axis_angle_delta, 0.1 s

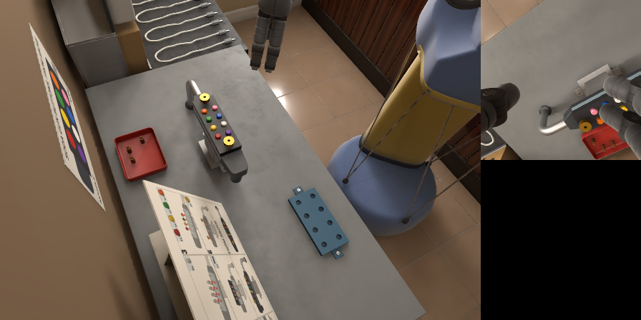R 430 -638 293, 0 -4 -100, 99 17 0, 80, tips 0 -52 177, 15 51 178, -15 51 178. Base. Camera 992 -527 769, -49 -12 -86, -34 94 6

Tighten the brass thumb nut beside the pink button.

done
